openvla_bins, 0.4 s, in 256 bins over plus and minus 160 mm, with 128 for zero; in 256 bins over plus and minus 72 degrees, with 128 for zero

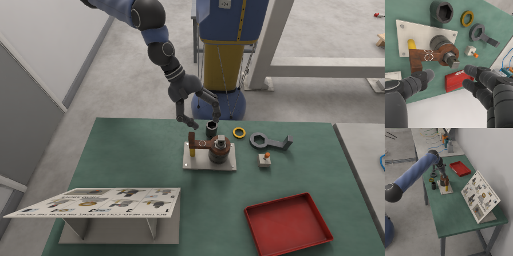R 42 -28 687, 49 71 50, 87 -40 -29, 55, tips 0 -39 177, 15 38 178, -15 38 178. Base. Camera 1634, -2 -56 -83

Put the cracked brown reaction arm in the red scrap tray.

90 149 127 134 151 134 92 128 128 128 128 128 128 128 128 128 128 128 128
